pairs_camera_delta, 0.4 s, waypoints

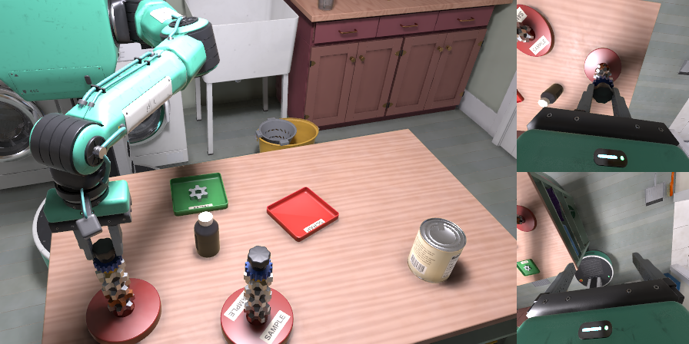R -692 -92 591, -2 76 65, -99 10 -14, 110. L -247 123 689, -2 76 65, -98 12 -18, 34. Base. Camera 737, 2 -76 -65

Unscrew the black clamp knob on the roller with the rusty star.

R: position x=+0 y=+0 z=+0 | L: position x=+1 y=+4 z=+3 rotation rx=+0.1 ry=-6.7 rz=-5.8 grip=-34 | base forward=+0 left=+0 turn_left=+0.0
